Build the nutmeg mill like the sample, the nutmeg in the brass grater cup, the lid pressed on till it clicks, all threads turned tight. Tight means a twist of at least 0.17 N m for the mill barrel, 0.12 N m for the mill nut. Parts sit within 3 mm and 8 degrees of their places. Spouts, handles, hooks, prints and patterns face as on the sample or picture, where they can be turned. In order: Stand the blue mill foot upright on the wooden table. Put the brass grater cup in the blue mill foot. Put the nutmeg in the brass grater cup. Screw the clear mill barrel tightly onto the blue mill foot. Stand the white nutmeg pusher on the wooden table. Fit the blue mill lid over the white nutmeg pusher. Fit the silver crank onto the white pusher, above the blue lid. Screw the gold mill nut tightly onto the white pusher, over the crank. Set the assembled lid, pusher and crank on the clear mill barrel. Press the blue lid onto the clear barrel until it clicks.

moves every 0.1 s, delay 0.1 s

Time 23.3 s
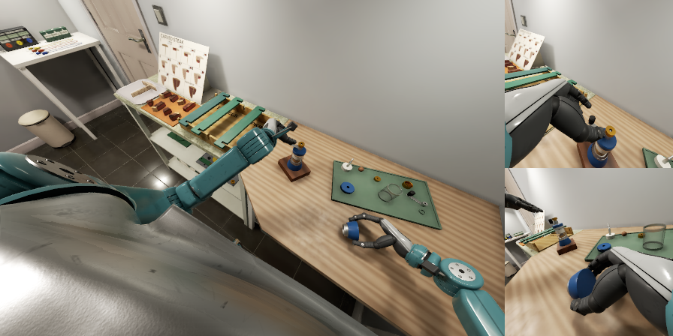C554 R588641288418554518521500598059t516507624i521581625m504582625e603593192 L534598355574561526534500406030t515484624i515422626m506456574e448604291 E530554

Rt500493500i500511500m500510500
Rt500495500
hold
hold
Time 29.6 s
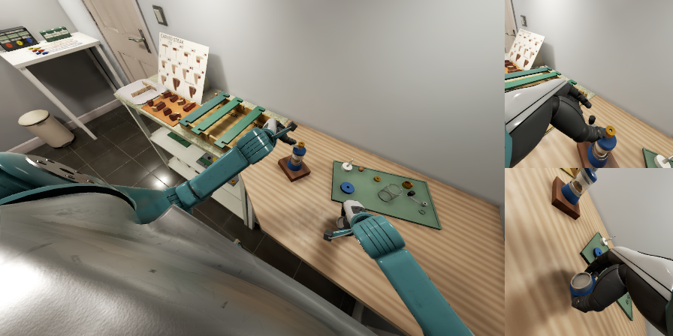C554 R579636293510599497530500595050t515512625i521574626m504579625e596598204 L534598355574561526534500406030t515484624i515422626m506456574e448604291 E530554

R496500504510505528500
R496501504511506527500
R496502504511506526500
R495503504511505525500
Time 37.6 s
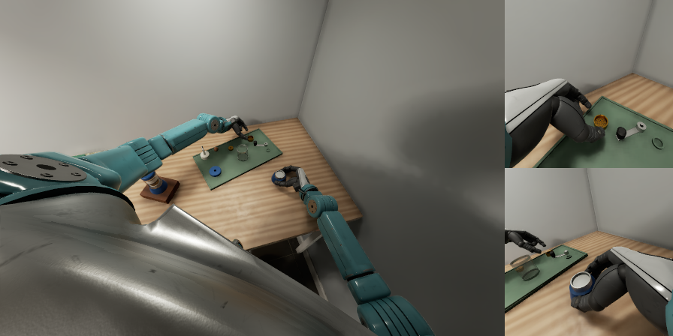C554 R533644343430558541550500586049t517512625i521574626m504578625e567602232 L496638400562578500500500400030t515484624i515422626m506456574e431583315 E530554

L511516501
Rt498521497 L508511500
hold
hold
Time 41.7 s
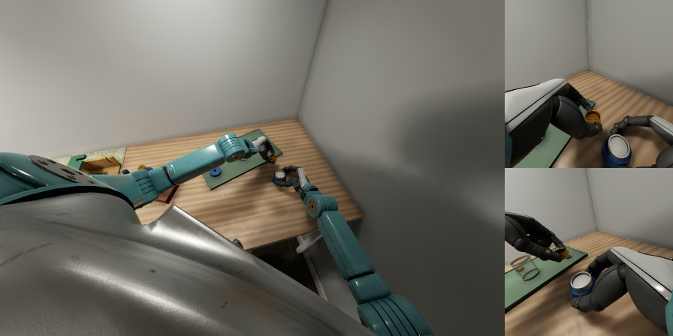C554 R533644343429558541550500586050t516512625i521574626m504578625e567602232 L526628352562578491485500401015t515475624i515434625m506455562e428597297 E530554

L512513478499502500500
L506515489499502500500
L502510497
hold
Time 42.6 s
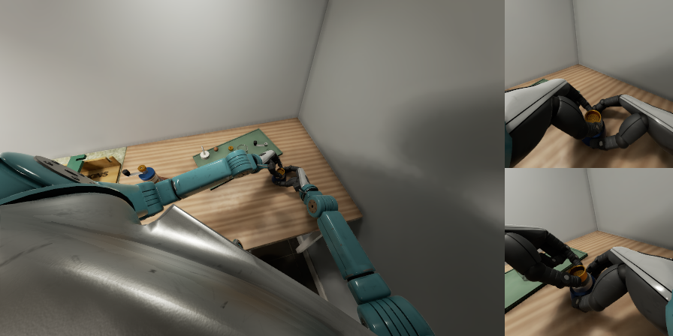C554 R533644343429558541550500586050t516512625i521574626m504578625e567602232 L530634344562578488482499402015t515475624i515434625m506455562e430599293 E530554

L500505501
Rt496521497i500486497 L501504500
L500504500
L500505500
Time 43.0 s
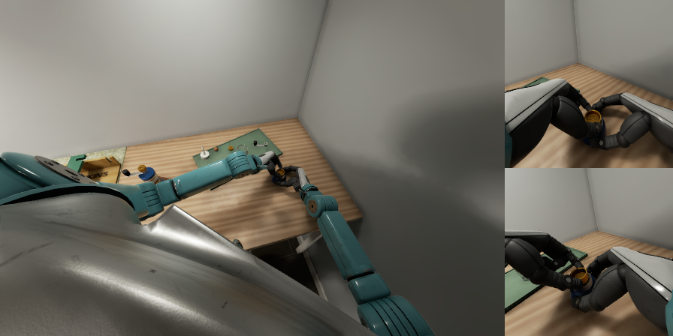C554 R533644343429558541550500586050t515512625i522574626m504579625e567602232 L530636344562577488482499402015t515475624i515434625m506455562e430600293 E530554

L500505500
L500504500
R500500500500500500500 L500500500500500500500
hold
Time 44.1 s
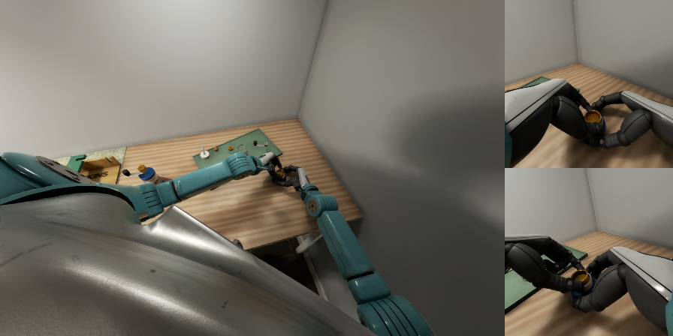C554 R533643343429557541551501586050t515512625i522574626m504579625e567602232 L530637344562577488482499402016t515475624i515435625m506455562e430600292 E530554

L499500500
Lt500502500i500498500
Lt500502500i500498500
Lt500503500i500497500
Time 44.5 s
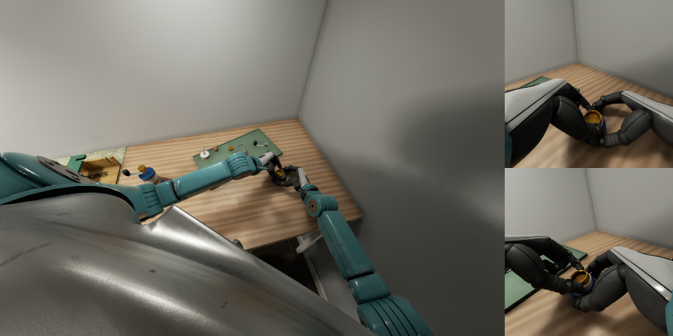C554 R532643343429557541551501586050t515512625i522574626m504579625e567602232 L530637344562577488482499402019t515478625i515432625m506455562e430600292 E530554

Lt500506500i500491500m500501505
Lt500504500i500492500m500501506
Rt499521497
Lm500500506
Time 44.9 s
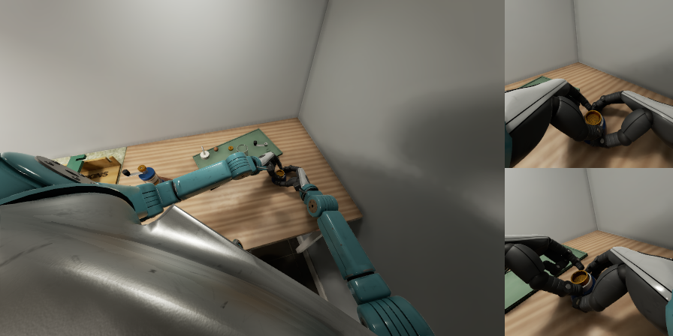C554 R533643343429558541551500586050t515512625i522574626m504579625e567602232 L530637344562577488482499402027t515482625i515424625m506456567e430600292 E530554

Lm500500506
hold
Lm500500503
Lt500499500
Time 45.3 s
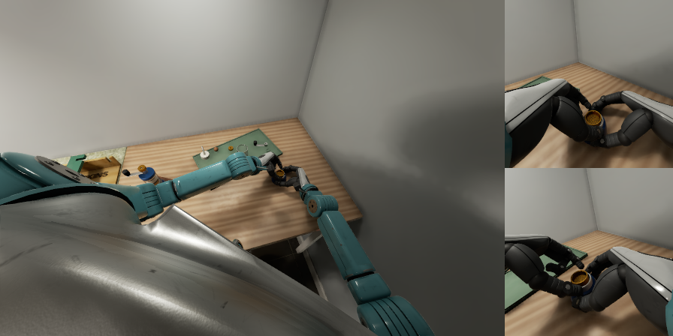C554 R533643343429558541551500586050t515512625i522574626m504579625e567602232 L530637344562577488482499402028t515483624i515423625m506456573e430600292 E530554

L496493501t500495500i500504500
L491484502
L479479503500497501500i500504500
L466479504500493503500t500496499i500503500
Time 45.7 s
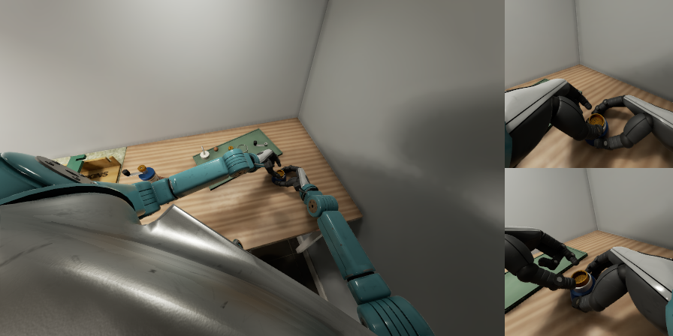C554 R532643343429558541550501586050t515512625i522574626m504579625e566602232 L525631344562578489484499401022t515479625i515427625m506456574e425598293 E530554

L457484505500490504500t500499500
L453491506500489504500t500496500i500503500
L451496506500488505500t500501500i500500501e468486489
Rt500521497 L451498507501488505500i500499500e469484489
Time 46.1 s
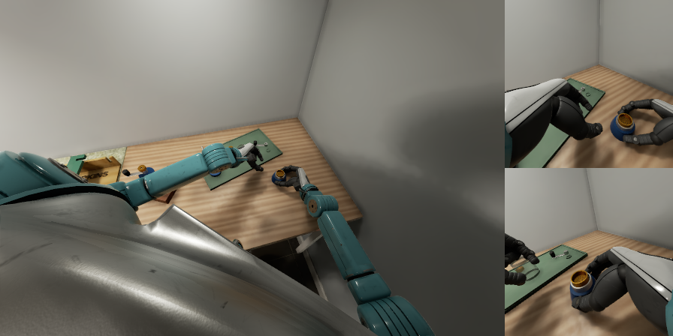C554 R533643343429558541550501586050t515512625i522574626m504579625e567602232 L505626347558581499500499400018t515476624i515429625m506456574e412593289 E530554

L451499509500488505500i500499500
L452499513500488505500
L455499517499488505500
L457499522499488504500
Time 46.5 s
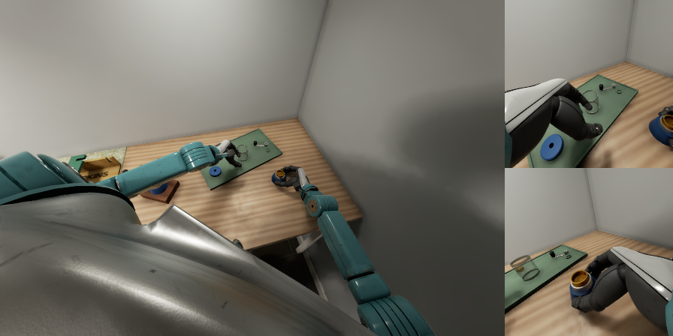C554 R533644343429558541550500586050t515512625i522574626m504579625e567602232 L484626353552585509518499402020t515477624i515428625m506456574e402586285 E530554

L458499527499488505500e488486504
L461499530499488505500e492488508
L463500532499488505500e497492509
L465500532499488504500e500494510
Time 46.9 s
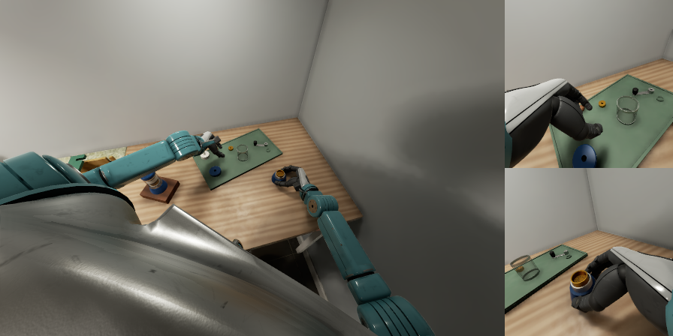C554 R533643343429558541550500586050t515512625i522574626m504579625e567602232 L467625366544589516536499407020t515478624i515428625m506456574e398581287 E530554

L468502530499489504500e502496510
L474505527499490504500e505499510
L484508520499493503500e508503508
L493512513500496502500
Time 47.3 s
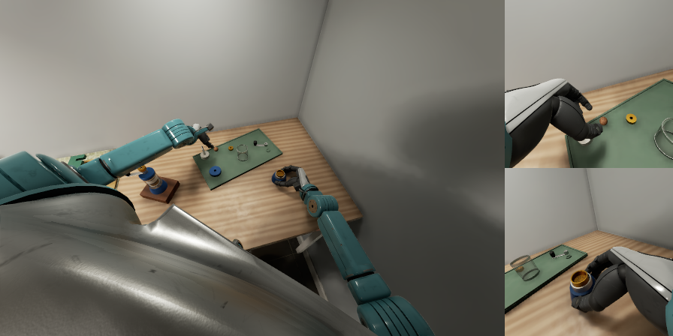C554 R533644343429558541550500586050t515512625i522574626m504579625e567602232 L455628377537591520549499413020t515478624i515428625m506456574e400580292 E530554

L499510507
hold
L500501500500500500500
hold
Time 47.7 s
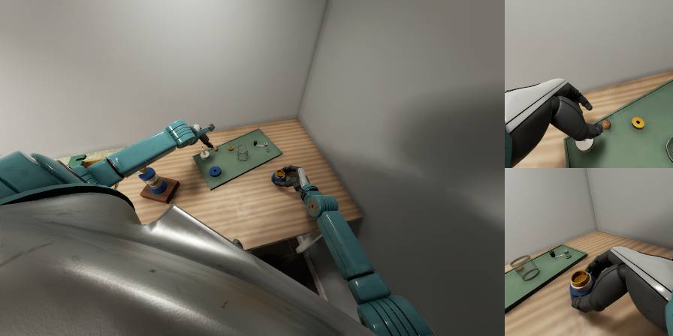C554 R533644343429558541550500586050t515512625i522574626m504579625e567602232 L455630379536591521550500413020t515478624i515428625m506456574e402582292 E530554

hold
L503506501
L506514502
L508520504
L508523504
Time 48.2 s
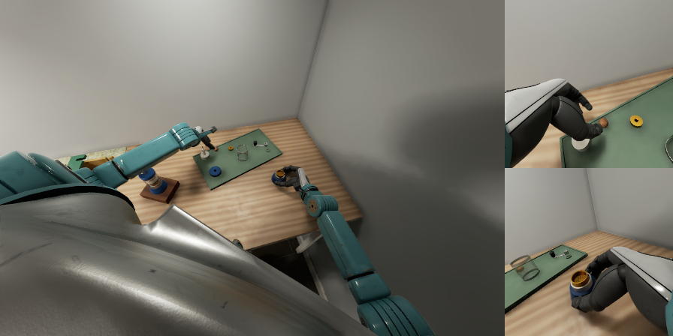C554 R533644343429558541550500586050t515512625i522574626m504579625e567602232 L457636380536591520550500413020t515478624i515428625m506456574e405585292 E530554

L507520504
L505516503
L504509502
hold
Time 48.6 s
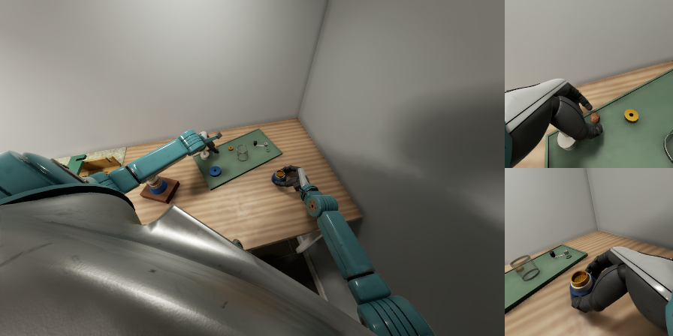C554 R533644343429558541550500586050t515512625i522574626m504579625e567602232 L459642381536591521550500413020t515478624i515428625m506456574e409589292 E530554

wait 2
Lt500496500i500505500
hold
Lt500496500i500505500
L500501500t500497500i500505500
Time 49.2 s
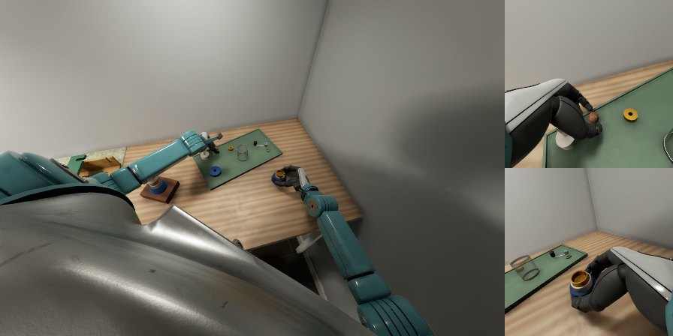C554 R533644343429558541550500586050t515512625i522574626m504579625e567602232 L459642381536591521550500413015t515474624i515432625m506456574e410589292 E530554

Lt500497500i500505500
Lt500497500i500505500
Lt500497500i500505500
Lt500496500i500506500
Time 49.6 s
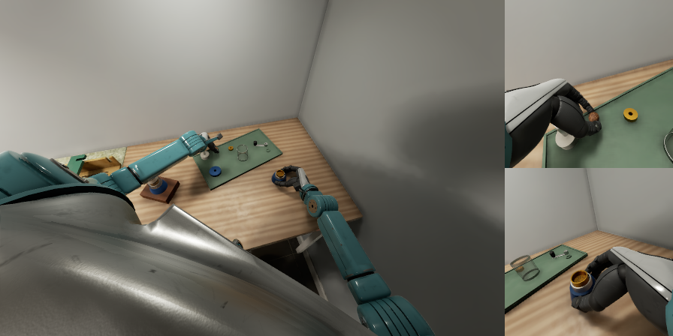C554 R533644343429558541550500586050t515512625i522574626m504579625e567602232 L459643381536591521550500413010t515472624i515437626m506456574e410589292 E530554

Lt500499500i500503499
Lt500495499i501506498m500500499
Lt501491497i502509496m500500497
Rt501521497i499485497 Lt501489497i502509497
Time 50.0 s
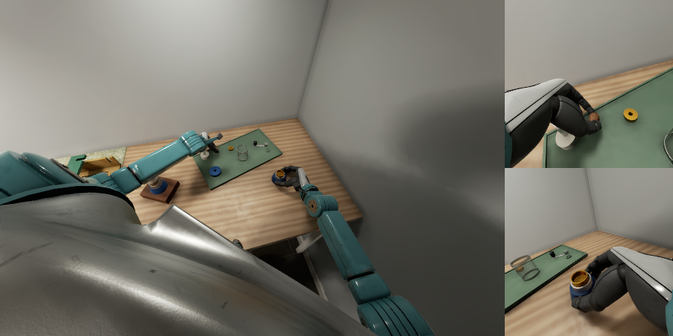C554 R533644343429558541550500586050t515512625i522574626m504579625e567602232 L459643381536591521550500413009t515471625i515439625m506456574e410589292 E530554

Lt501488497i502510497m500500497
Lm500500497
Li501510497m500500497
Lt501490497m500500497
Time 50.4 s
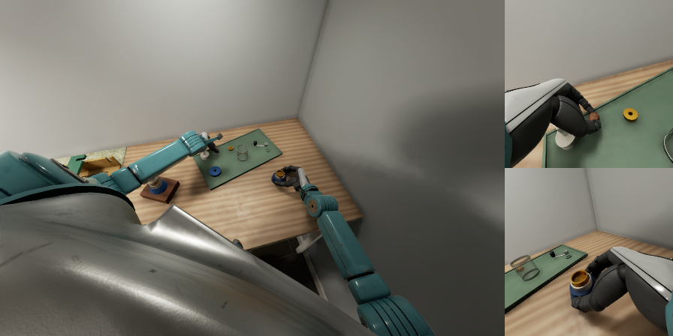C554 R533644343429558541550500586049t516512625i522574626m504579625e567602232 L459643381536591521550500413007t515470624i516439625m506456570e410589292 E530554

hold
Lm500500497
hold
hold
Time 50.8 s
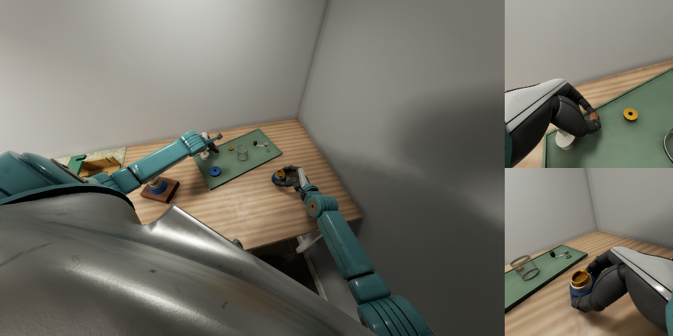C554 R533644343429558541550500586049t516512625i522574626m504579625e567602232 L459643381536591521550500413007t515470624i516439625m507456567e410589292 E530554

L504489496m500500497
L509479491500502500500
L520478480500507500500e490493499
L531483469500511500500e491495497
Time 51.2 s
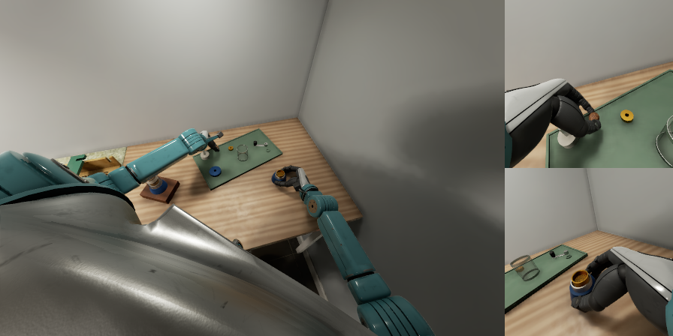C554 R533644343429558541550500586049t516512625i522574626m504579625e567602232 L462637378536591520548500412007t515470624i516439625m507456564e407588292 E530554

L536488463499513500500
L538492463499514500500
L540494464500514500500
L542494467500513499500
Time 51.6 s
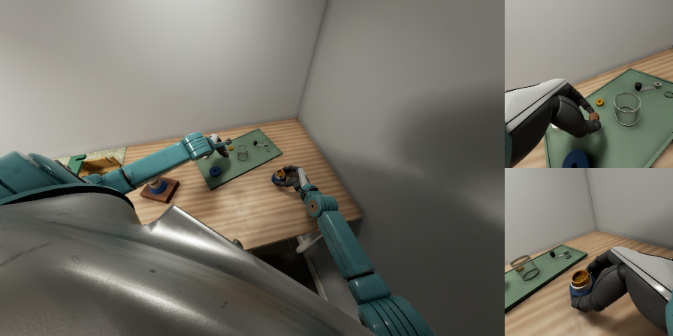C554 R533643343429558541550500586049t516512625i522574626m504579625e567602232 L478632363539591512530500405007t515470624i516439625m507456563e407589289 E530554

L545493471499513499500e516509504
L549493476500514500500e522510509
L551494482500514500500e528512512
L552494486499513500500e533512513
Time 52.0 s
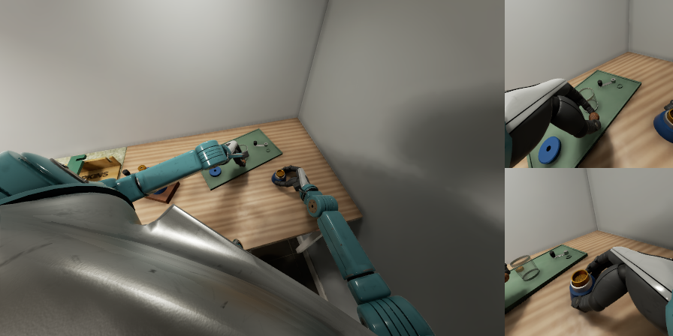C554 R533644343429558541550500586049t516512625i522574626m504579625e567602232 L499629350541591504510500400007t515470624i516439625m507456563e417594292 E530554

L552494489499513499500e536510514
L552495490500513499500e536508513
L546500491500512500500
L538504493500510500500
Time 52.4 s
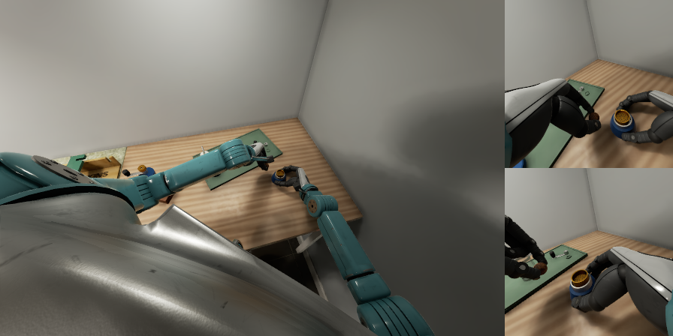C554 R533643343429558541551500586049t516512625i522574626m504579625e566602232 L521627345541591496491500400007t515470624i516439625m507456563e432598298 E530554

L525510496500507499500
R500500500 L513513498
L504509499500501500500
hold
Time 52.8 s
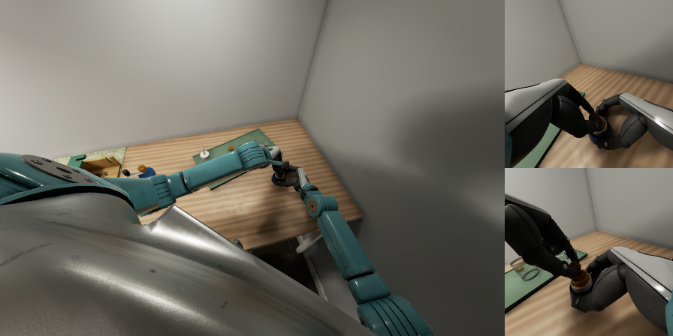C554 R533643343429558541551500586049t516512625i522574626m504579625e567602232 L531631343541591492482500402007t515470624i516439625m507456563e438599298 E530554

hold
L500501500
L499502501
L499504501500500499500
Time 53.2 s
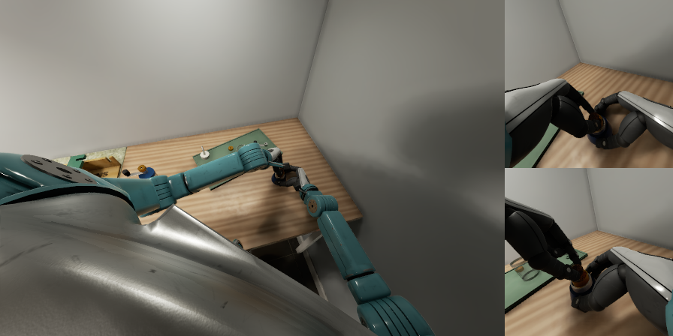C554 R533643343429558541550500586049t516512625i522574626m504579625e567602232 L530632343540591492482500402007t515470624i516439625m507456563e437599298 E530554

L499505501
L500505500
L500505500
L500505500
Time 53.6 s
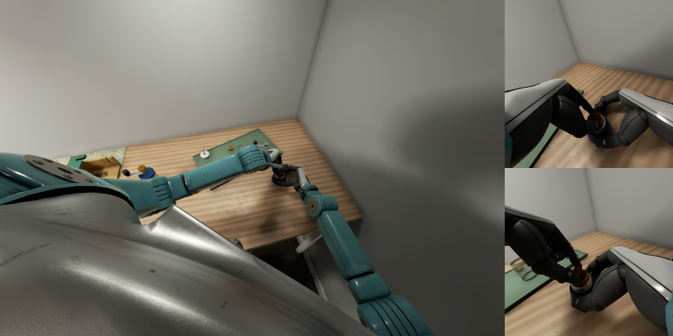C554 R533643343429558541550500586049t516512625i522574626m504579625e567602232 L530634344541591493482500402007t515470624i516440625m507456563e437599297 E530554

Rt499521497 L500506500
L500500500
hold
hold
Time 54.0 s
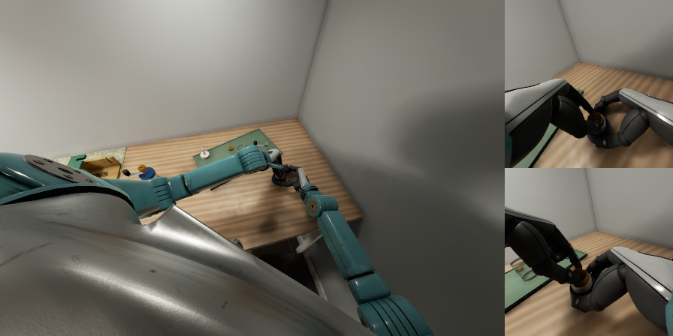C554 R533643343429558541550500586049t515512625i522574626m504579625e567602232 L530634344541591493482500402008t515471624i516440625m507456563e437599297 E530554

hold
L500500500
hold
Rt500529494i499481495m500491498 Lt501493499i501505499
Rt501531493i499479494m500490497 Lt500499500i500501500
Rt501532493 Lt500501500i500499500
Lt500502500i500499500
Lt500502500i500498500
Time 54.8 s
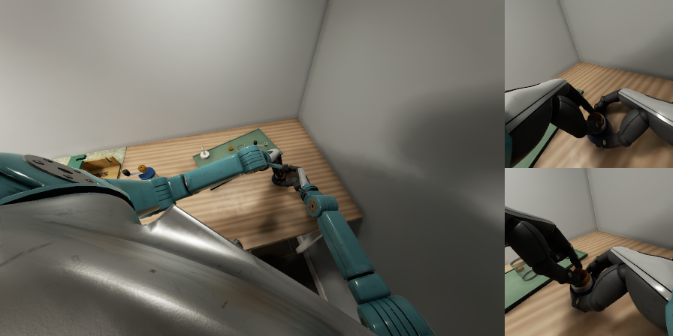C554 R533643343429558541550500586049t515512625i522574626m504578625e567602232 L530634344541591492482500402010t515473624i516439625m507456563e437599297 E530554

Lt500502500i500497500
Lt500505500i499493500m500501503
Lt500503500i499493500m500501507
Lm500501507
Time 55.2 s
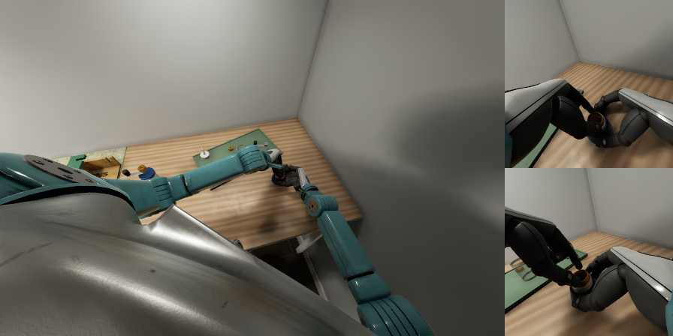C554 R533643343429558541550500586049t515512625i522574626m504578625e567602232 L530634344541591492482500402015t515476624i516434625m507457565e437599297 E530554

Lm500500506
L500499500i500499500m500499504
R500500500 Lm500500502
Lm500500502
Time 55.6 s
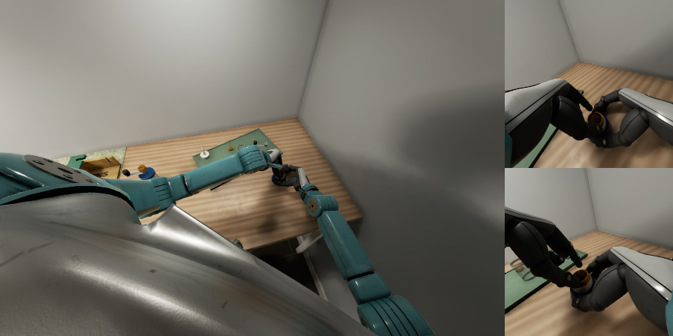C554 R533643343429558541550500586049t515512625i522574626m504578625e567602232 L530634344541591492482500402018t515477624i515430625m507457572e437599297 E530554

Lm499500502
L498495501t500505500i500495500
L494484502t500510500i500490500
L487476507500502503500t500514500i500486500
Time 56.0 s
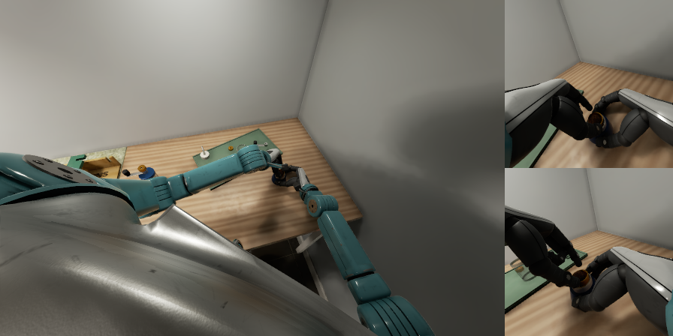C554 R533643343429558541550500586049t515512625i522574626m504578625e567602232 L530632344541591492482500402021t515479624i515427626m506457574e436599298 E530554

L480473514501505507500
L473475521503509511500
R500500500 L467480527504512513500
L464484530504513514500
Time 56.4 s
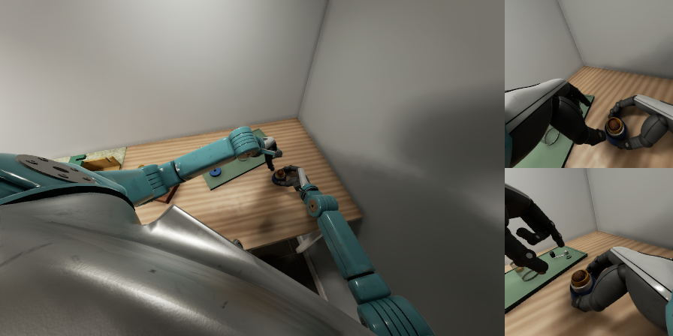C554 R533643343429558541551500586049t515512625i522574626m504578625e567602232 L519621351529595492472501404040t515491624i515415626m506457574e429590307 E530554

L463488531505512515500
L465492529506511514500
L469497526505510512500
L475502520504508509500
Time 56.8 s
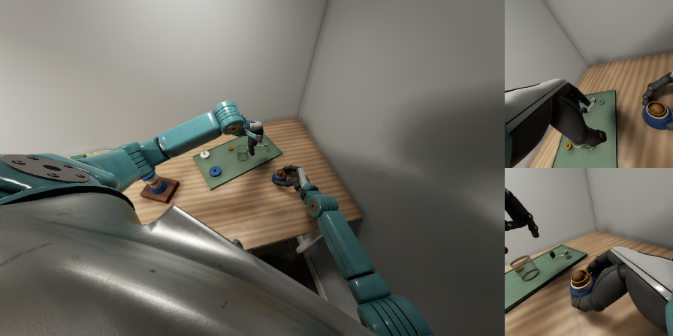C554 R533643343429558541550500586049t515512625i522574626m504578625e567602232 L503617364508600496456500410040t515491624i515415626m506457574e422580313 E530554

L483508513503505505500
L490510507502503503500
hold
hold
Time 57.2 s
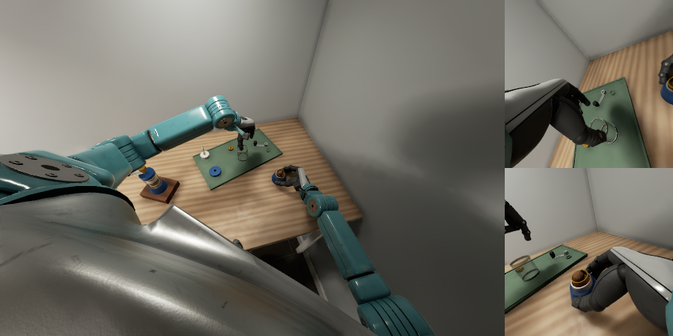C554 R533643343429558541550500586049t515512625i522574626m504578625e567602232 L496620369500600500450500414040t515491624i515415626m506457574e420578313 E530554

hold
hold
L496510502
L493520504
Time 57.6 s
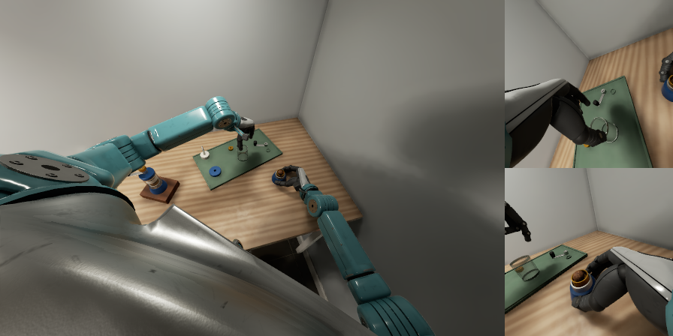C554 R533643343429558541550500586049t515512625i522574626m504578625e567602232 L496620369500600500450500414040t515491624i515415626m506457574e419578313 E530554

L491525504e496502496
L492525504
L494521503
L497515502
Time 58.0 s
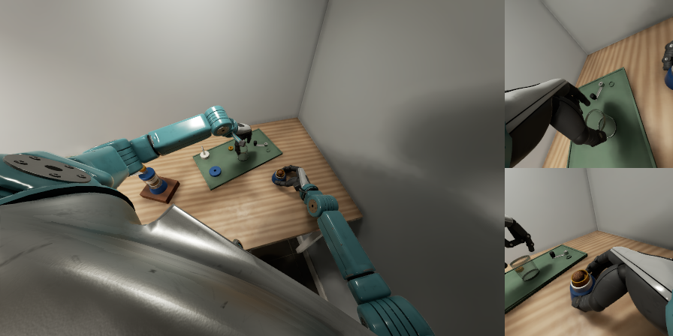C554 R533643343429558541550500586049t515512625i522574626m504578625e567602232 L493631371500600500450500414040t515491624i515415626m506457574e418580311 E530554

L499507501
hold
hold
L500500500t500496500i500502500
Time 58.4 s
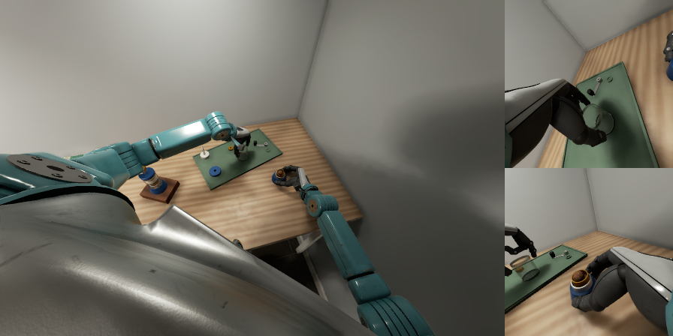C554 R533643343429558541550500586049t515512625i522574626m504578625e567602232 L492633371500600500450500414040t515491624i515415626m506457574e418580311 E530554

Lt500493500i500505500
hold
Li500505500
Lt500497500i500505500
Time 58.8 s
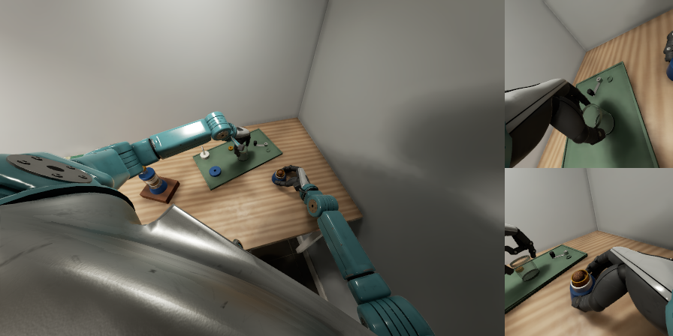C554 R533643343429558541550500586049t515512625i522574626m504578625e567602232 L492633371500600500450500414032t515485624i515419626m506457574e418580311 E530554

Lt500497500i500505500
Li500505500
Lt501501500i500505500
Lt501495499i500505499
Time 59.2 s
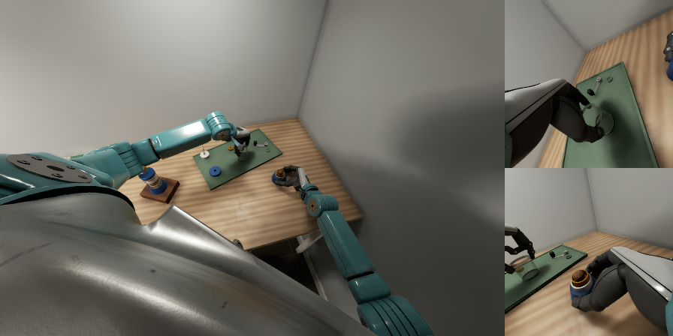C554 R533643343429558541550500586049t515512625i522574626m504578625e567602232 L492633371500600500450500414028t515484624i515424626m506457574e418580311 E530554

Lt501489498i501510498m501500497
Lt501482497i501514497
Lt501484497m500500497
Lt501483497i502516497m500500497
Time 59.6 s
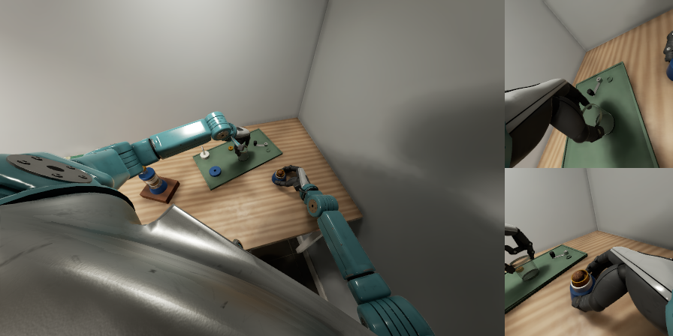C554 R533643343429558541550500586049t515512625i522574626m504578625e567602232 L492633371500600500450500414026t515482624i515425625m507457572e418580311 E530554

L500501500m500500497
Lm500500497
Lm500500497
hold
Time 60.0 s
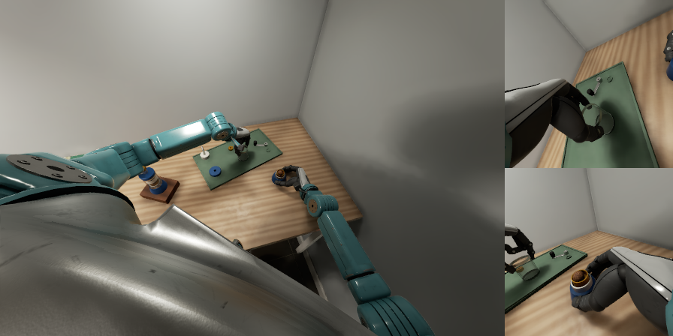C554 R533643343429558541550500586049t515512625i522574626m504578625e567602232 L492633372500600500450500414026t515482624i516426625m506457568e418580311 E530554

Lm500500497
hold
L500499499m500500497
L503490498500499500500
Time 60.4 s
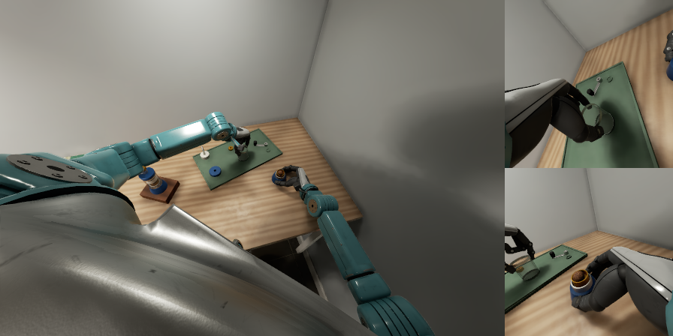C554 R533643343429558541550500586049t515512625i522574626m504578625e567602232 L492633371500600500450500414026t515482624i516426625m506457565e418580311 E530554

L507481495500497500500
L515479490500490500500m500499499
L523482484500482500500
L530485479500475500500
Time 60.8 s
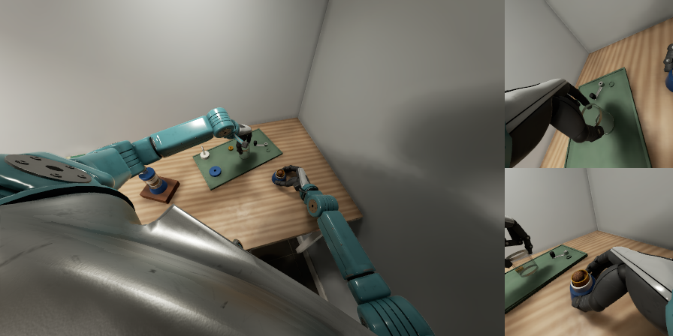C554 R533643343429558541550500586049t515513625i522574626m504578625e567602232 L497626368500600500459500409026t515482624i516426625m506456563e423583311 E530554

L534488475500471500500
L537489473500470500500
L538490473500470501500
L538490473500469501500e565508496
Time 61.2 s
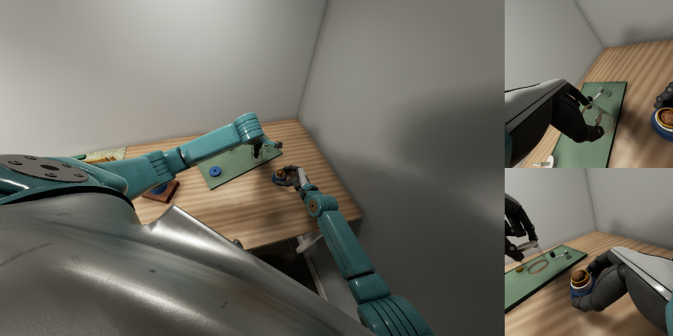C554 R533643343429558541551500586049t515513625i522574626m504578625e567602232 L512621357501600500500500400026t515482624i516426625m506456563e447591310 E530554

L538490474500471500500e566506488
L531493480500478499500e567518459
L519500484500484501500e556519450
L512505486499486502500e540508463
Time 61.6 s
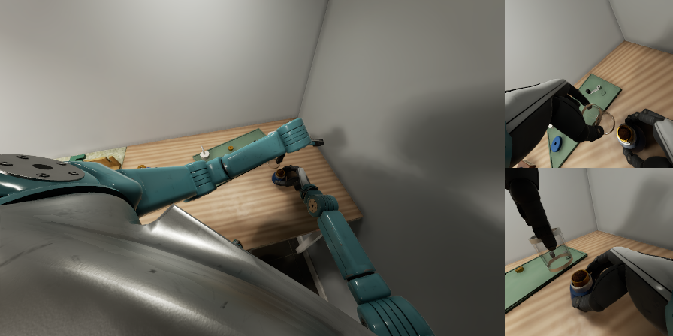C554 R533643343429558541551500586049t515513625i522574626m504578625e566602232 L526617348502600500538499407026t515482624i516426625m506456563e474597297 E530554

L512506489500489501500e527500479
L510511493500492500500e513498492
L506512496500495500500e503499500
L502507499e499499502
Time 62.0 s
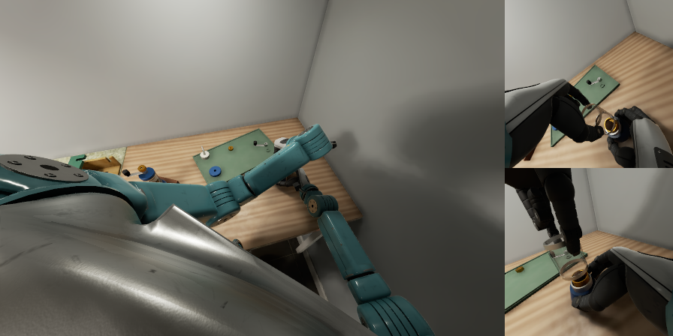C554 R533643343429558541550500586049t515513625i522574626m504578625e566602232 L531621344500600500551499414026t515482624i516426625m506456563e481597292 E530554

Ri498478494m501490498
hold
hold
hold
